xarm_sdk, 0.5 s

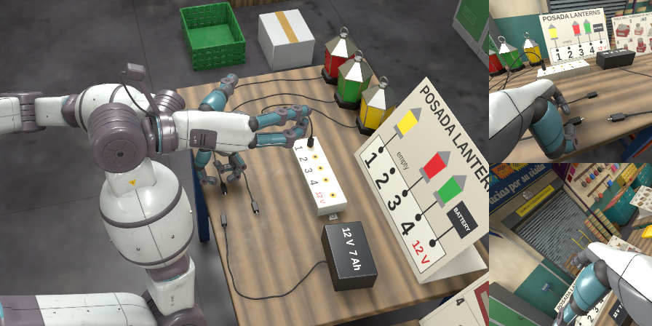R 699 -73 552, 81 55 -20, 56 -83 1, 119, tips 21 -14 152, 30 130 154, 6 130 154. L 698 185 17, -3 -40 -91, -100 9 0, 12, tips 24 -35 133, 26 -81 135, 9 -54 93. Base. Camera 438 -676 1164, 23 60 -76, 94 -34 1
right.set_servo_cartesian([698.5, -72.5, 552.5, 177.5, -78.7, 36.4])
right.set_gripper_position(850)
right.move_thumb(21.3, -13.6, 151.9)
right.move_index(29.9, 129.6, 153.6)
right.move_middle(5.8, 130.3, 154.5)
left.set_servo_cartesian([698.2, 185.0, 17.1, -179.8, -23.8, -95.2])
left.set_gripper_position(84)
left.move_thumb(23.8, -35.4, 132.8)
left.move_index(26.2, -80.8, 135.5)
left.move_middle(8.7, -54.3, 92.9)
base.move(0.0, 0.0, 0.0)

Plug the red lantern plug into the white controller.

right.set_servo_cartesian([698.4, -72.3, 552.5, 177.5, -78.7, 36.5])
right.move_thumb(21.2, -13.5, 151.9)
right.move_index(30.0, 129.5, 153.6)
right.move_middle(5.7, 130.2, 154.5)
left.set_servo_cartesian([699.7, 180.4, -2.2, -179.8, -23.8, -95.1])
left.set_gripper_position(83)
left.move_thumb(23.0, -34.7, 133.1)
left.move_index(26.1, -80.7, 135.5)
left.move_middle(8.7, -54.3, 93.0)
base.move(-0.1, 0.1, 0.0)
